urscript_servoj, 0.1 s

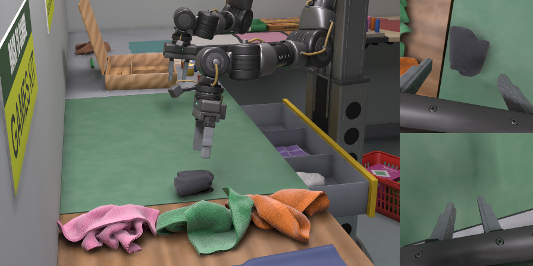R joints 0 18 -36 112 56 -100 -95, 377 -241 882, 14 -3 -99, 97 -21 14, 36. L joints 21 15 13 74 -29 -83 -1, 573 454 898, 21 16 -96, -21 -96 -21, 106. Torso joints 932. Base. Camera 1090 1719 1437, -35 -87 -34, -92 38 -1
servoj([-0.0034, 0.3085, -0.6271, 1.9476, 0.9779, -1.7404, -1.6593]) # right
rq_move(171) # right
servoj([0.3746, 0.2618, 0.2331, 1.2909, -0.5112, -1.4519, -0.0147]) # left
rq_move(9) # left
set_torso([0.932])
set_base([0.000, 0.000, 0.0000])

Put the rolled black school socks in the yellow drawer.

servoj([-0.0029, 0.3088, -0.6280, 1.9474, 0.9775, -1.7407, -1.6583]) # right
servoj([0.3986, 0.2833, 0.1930, 1.2080, -0.4846, -1.3893, -0.0140]) # left
rq_move(1) # left
set_base([0.000, 0.000, -0.0001])
